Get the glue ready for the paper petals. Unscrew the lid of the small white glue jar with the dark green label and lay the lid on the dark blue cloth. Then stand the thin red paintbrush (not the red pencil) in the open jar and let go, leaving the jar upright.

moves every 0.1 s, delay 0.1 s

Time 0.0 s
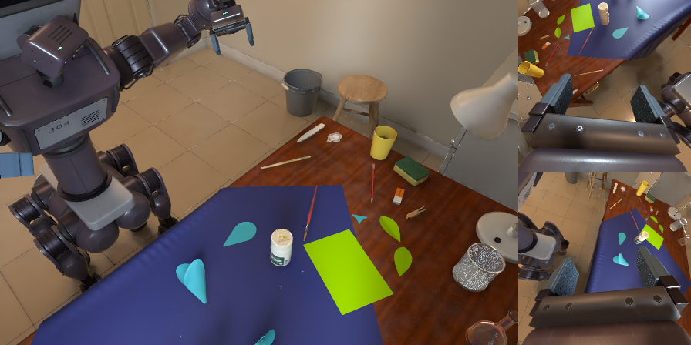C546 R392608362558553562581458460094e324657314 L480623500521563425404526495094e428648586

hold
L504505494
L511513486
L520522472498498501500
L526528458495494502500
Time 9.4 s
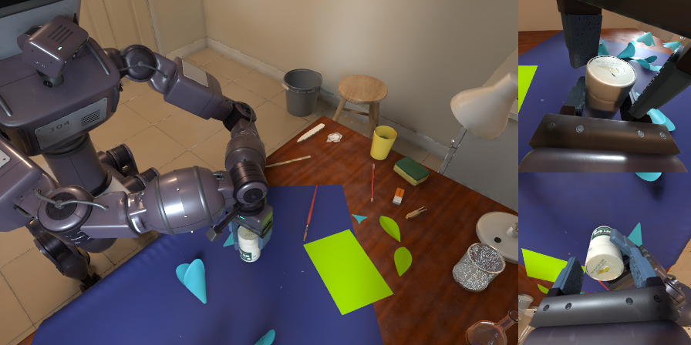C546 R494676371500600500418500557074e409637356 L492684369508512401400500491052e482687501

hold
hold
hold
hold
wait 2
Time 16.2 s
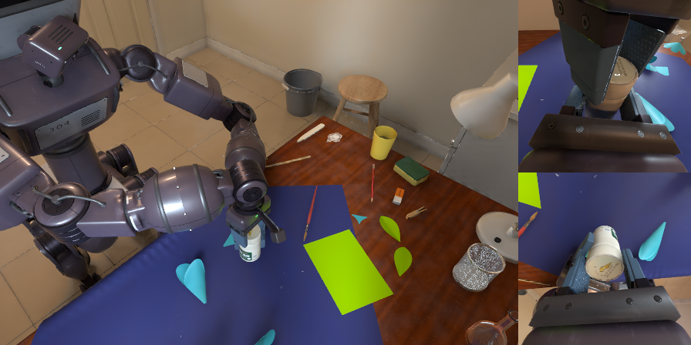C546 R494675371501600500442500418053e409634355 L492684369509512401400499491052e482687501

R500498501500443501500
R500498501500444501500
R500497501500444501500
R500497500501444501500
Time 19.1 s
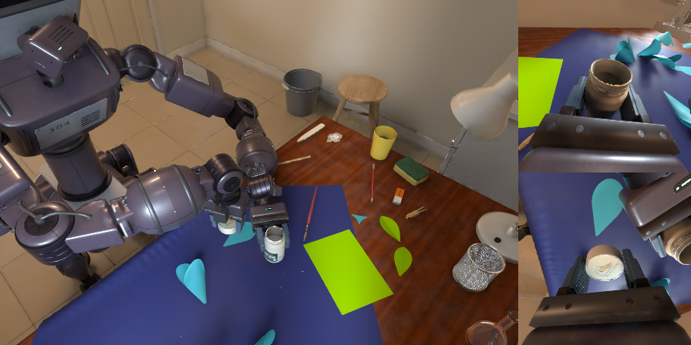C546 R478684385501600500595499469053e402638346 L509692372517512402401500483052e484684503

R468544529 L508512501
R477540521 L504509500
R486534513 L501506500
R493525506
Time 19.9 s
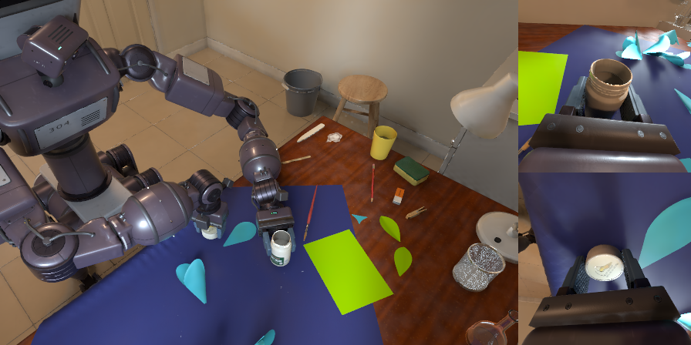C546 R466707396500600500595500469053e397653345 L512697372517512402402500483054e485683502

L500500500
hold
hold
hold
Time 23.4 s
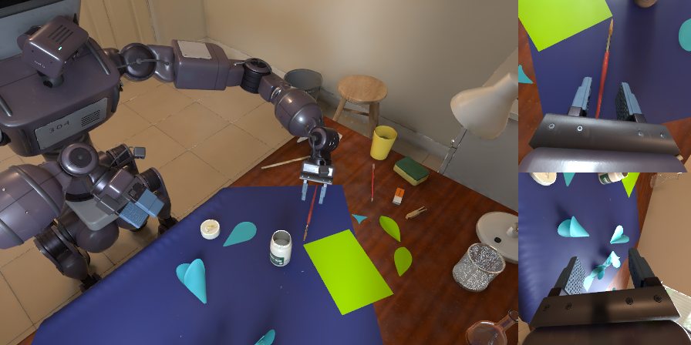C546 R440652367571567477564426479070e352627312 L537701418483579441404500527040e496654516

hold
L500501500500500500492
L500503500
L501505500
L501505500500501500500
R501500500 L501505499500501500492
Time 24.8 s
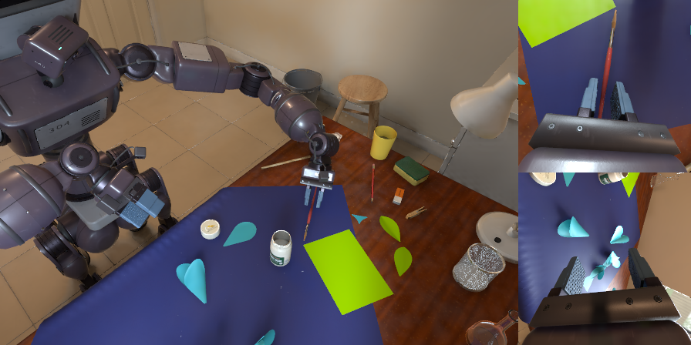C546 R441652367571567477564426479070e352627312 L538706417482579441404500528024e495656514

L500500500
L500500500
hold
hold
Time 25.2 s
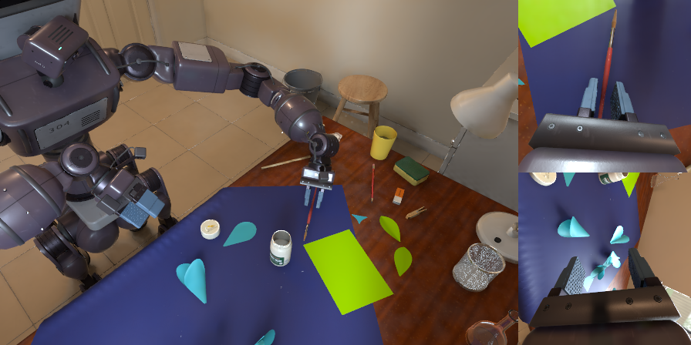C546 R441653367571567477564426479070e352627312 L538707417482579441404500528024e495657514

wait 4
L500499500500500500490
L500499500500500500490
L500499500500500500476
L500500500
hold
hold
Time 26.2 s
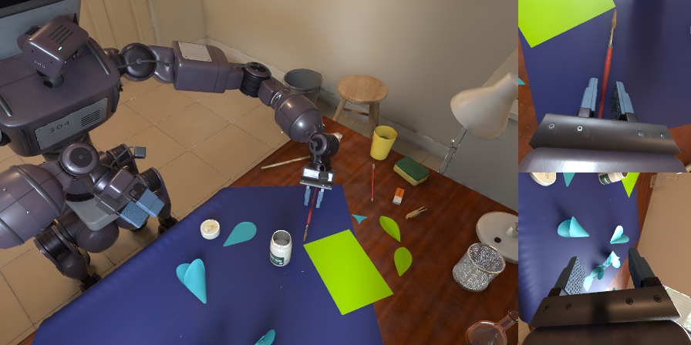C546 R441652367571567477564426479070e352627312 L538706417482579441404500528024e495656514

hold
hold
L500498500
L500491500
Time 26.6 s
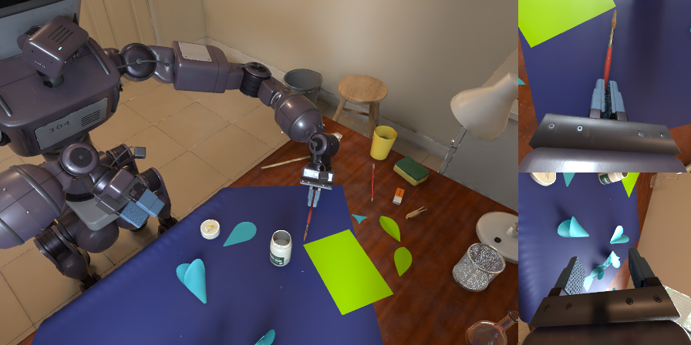C546 R441652367571567477564426479070e352627312 L538706417482579441404500528005e495656514

L500481500
L500469500
L500464500
L500474500
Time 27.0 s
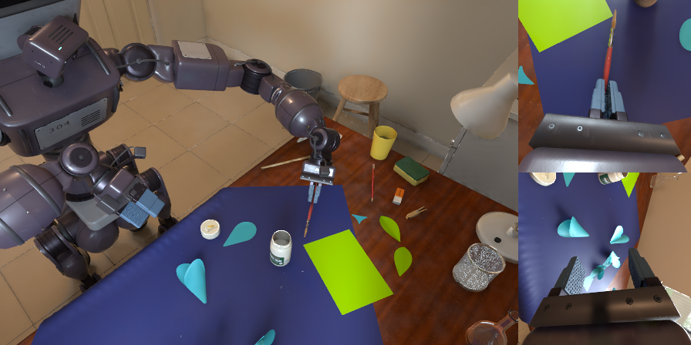C546 R441652367571567477564426479070e352627312 L538700418482579441404500528005e496653515

L499490500
hold
hold
L500486497502504492500
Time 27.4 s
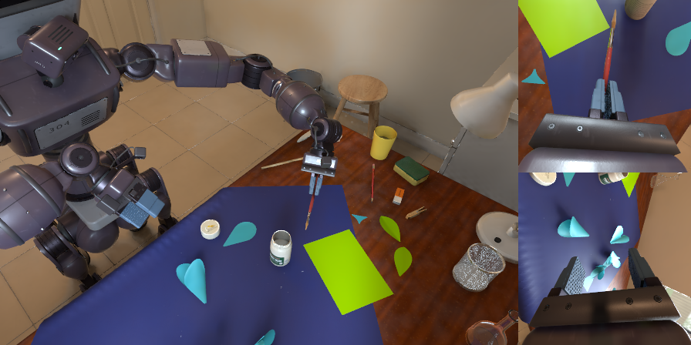C546 R441653367571567477564426479070e352627312 L538693418482579441404500528005e496650516

L500472494504508483500
L499457488507513474500
L497451485510517469500
L495449479513520466500
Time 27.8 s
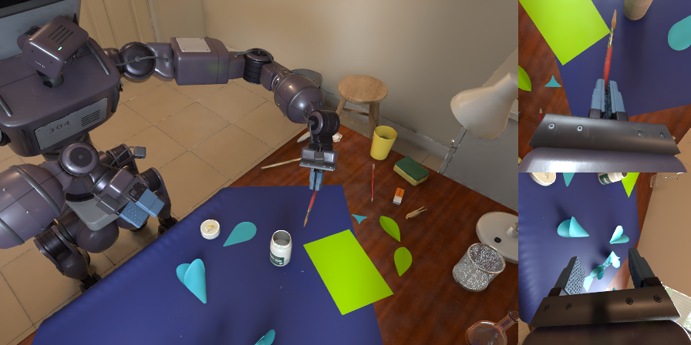C546 R441652367571567477564426479070e352627312 L538683415494584447409517538005e498644516

L492452475515520466500
L487456470517520468500
L483458467518520469500
L477462463520521470500
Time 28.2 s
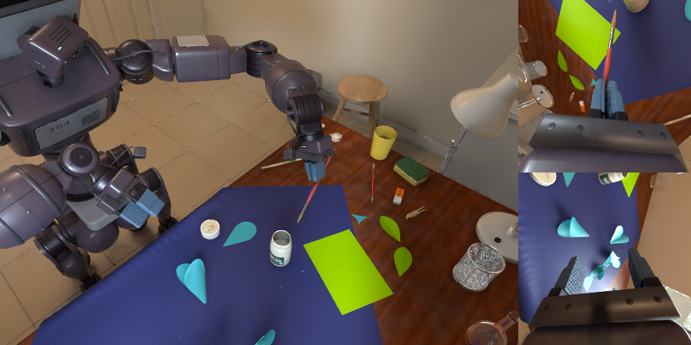C546 R441652367571567477564426479070e352627312 L535664406522590463440543567005e501634506

L473466461522520470500
L470473459524519471500
L468479459525517473500
L467487461526515475500
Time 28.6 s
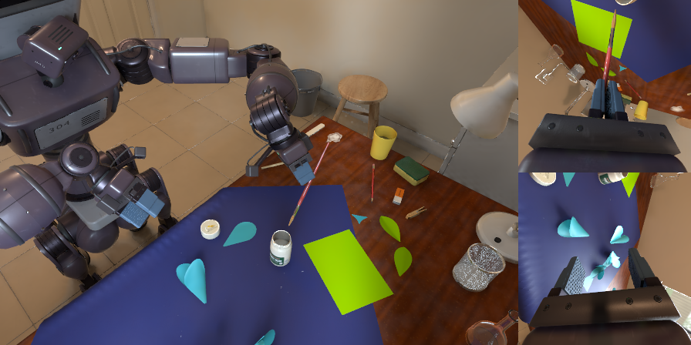C546 R441652367571567477564426479070e352627312 L525650390551583479481535592005e502627485

L469494465525513478500
L477502476519509485500
L487507487511505491500e493492479
L496506496e497494492
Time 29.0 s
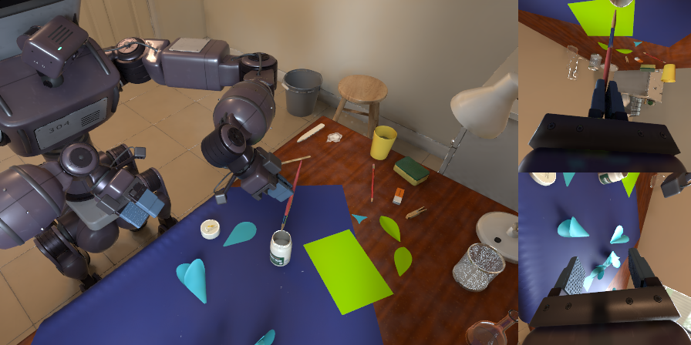C546 R441652367571567477564426479070e352627312 L513646376572569494505504600005e499623464

L499502499501500499500
hold
hold
L500500500
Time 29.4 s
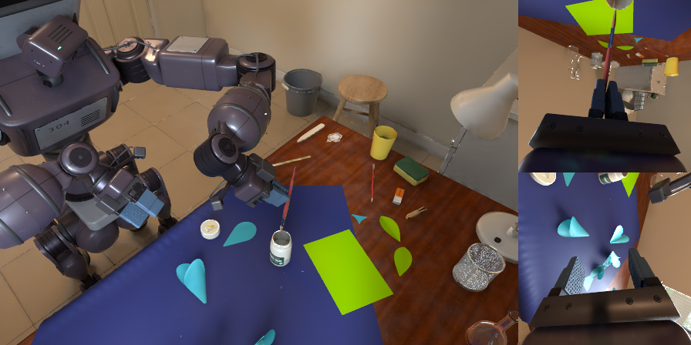C546 R441652367571567477564426479070e352627312 L512648375575566495506500600005e498621462

hold
hold
L500500500
hold
hold
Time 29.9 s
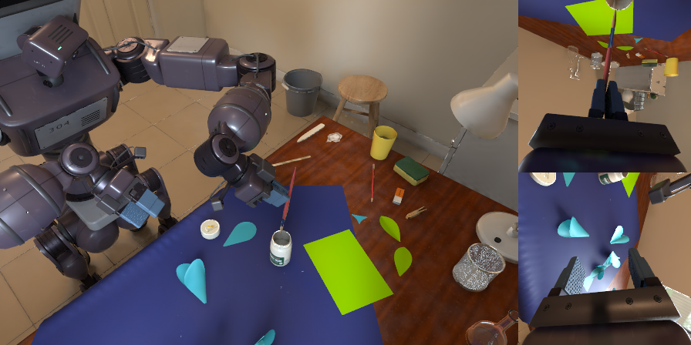C546 R441652367571567477564426479070e352627312 L512648375574567495506500600005e498621462

hold
hold
L503516500500500502500
L507531499501500505500
L507543500501500507500
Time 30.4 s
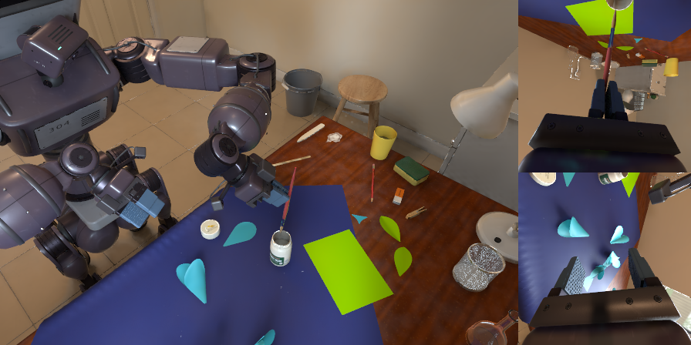C546 R441652367571567477564426479070e352627312 L512649375574567495506500600005e498622462

L505542499501501509500
L503540500500501509500
L504535500500500509500
L503530500501500508500
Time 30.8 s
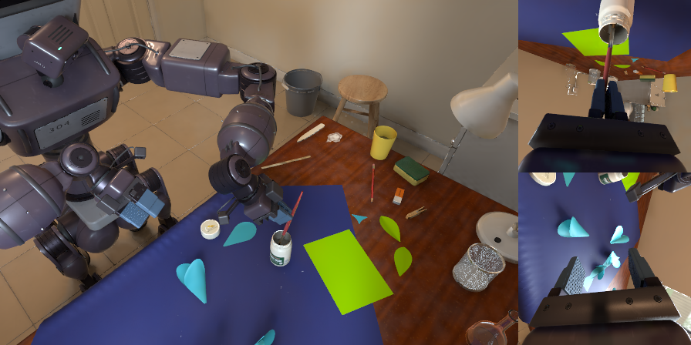C546 R441652367571567477564426479070e352627312 L514666375566575496507500600005e498630463

L503521500501500506500
L502512500500500504500
L501508501500500502531
hold
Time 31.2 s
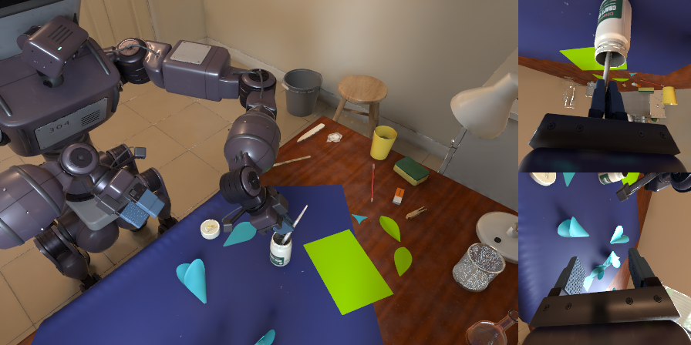C546 R441652367571567477564426479070e352627312 L515676375559581496506500600005e498634463

hold
hold
hold
hold
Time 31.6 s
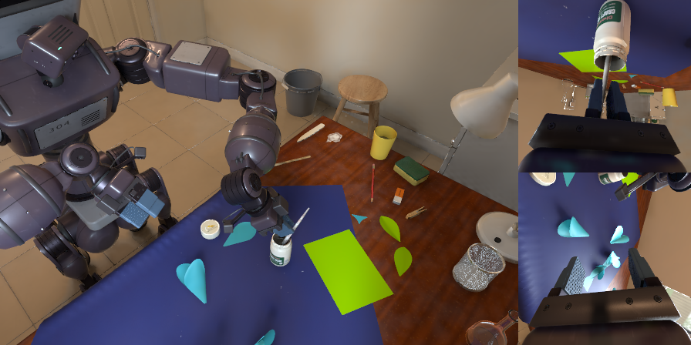C546 R441652367571567477564426479070e352627312 L515677375558581496507500600018e498635463

hold
hold
hold
hold
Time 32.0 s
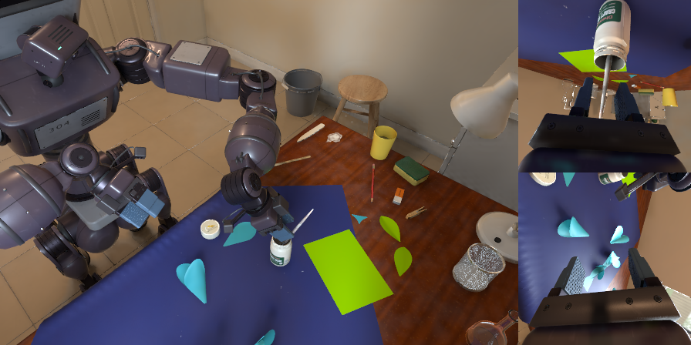C546 R441652367571567477564426479070e352627312 L515677375558581496507500600036e498635463

L490493499500498504500
L479484497500496507534
L469468487500495505500
L465458480500496499500
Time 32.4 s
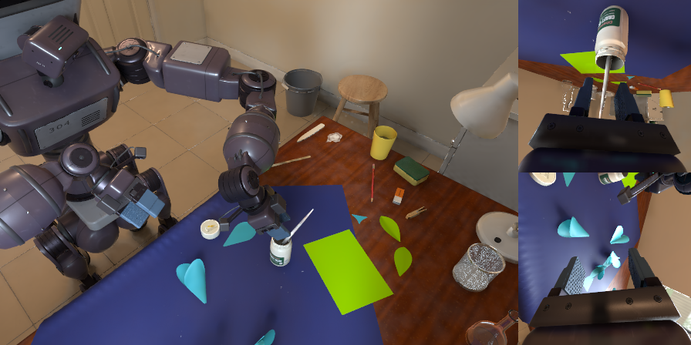C546 R441652367571567477564426479070e352627312 L512674374554584498504500600036e498634462

L466450481499500490500e490470473
L470451488499503483500e492457481
L480461494499504483500e493456488
L488475495500503488500e494471492
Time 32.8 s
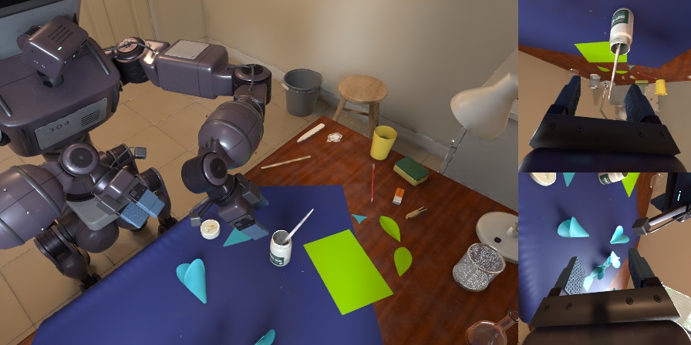C546 R441652367571567477564426479070e352627312 L499655368563577498503501600070e494622452

L496489498500502494500
hold
L500499500
hold
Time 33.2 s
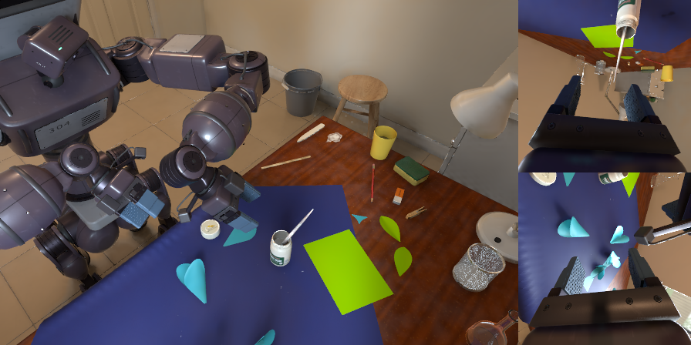C546 R441653367571567477564426479070e352627312 L495649367572569495506500600070e493614450

hold
hold
hold
hold
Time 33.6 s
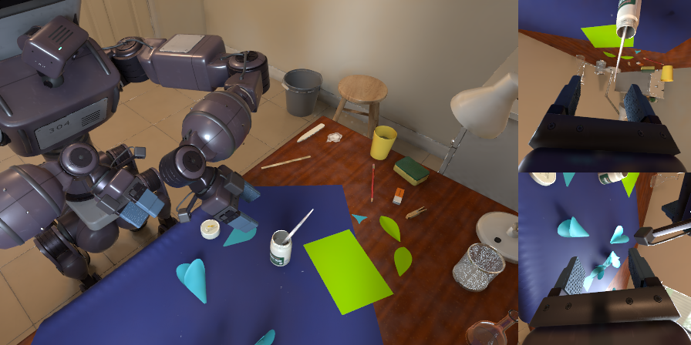C546 R441652367571567477564426479070e352627312 L495649366572570495506500600070e493614450

hold
hold
hold
hold
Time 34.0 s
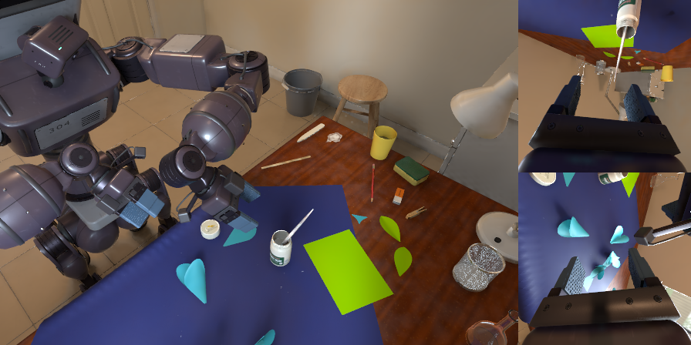C546 R441652367571567477564426479070e352627312 L495649366572570495506500600070e493614450

hold
hold
hold
hold
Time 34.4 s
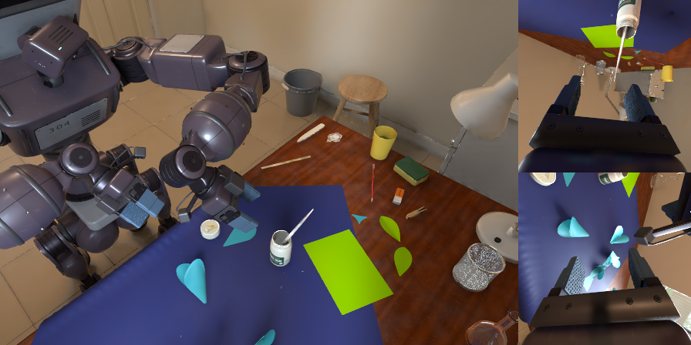C546 R441652367571567477564426479070e352627312 L495649366572570495506500600070e493614450

hold
hold
hold
hold
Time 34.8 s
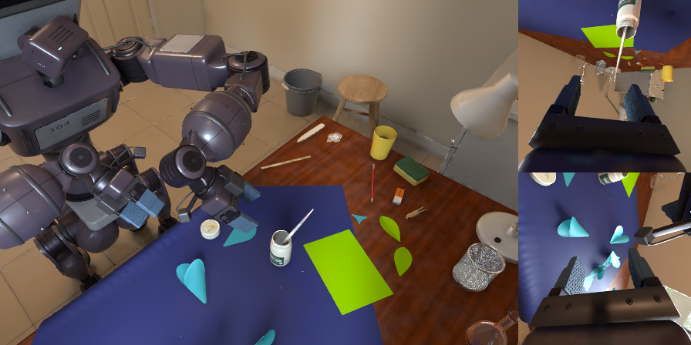C546 R441652367571567477564426479070e352627312 L495649366572570495506500600070e493614450

done
